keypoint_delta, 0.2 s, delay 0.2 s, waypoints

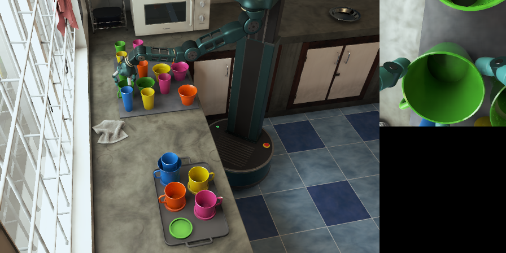R -338 1287 1667, -14 99 2, 98 14 -12, 83, tips 0 -49 152, 43 25 152, -43 25 152. Base. Camera 1375, 1 69 72, 100 -1 0

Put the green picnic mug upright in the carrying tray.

R500457502516503496486498498t500509499i488493498m511493498
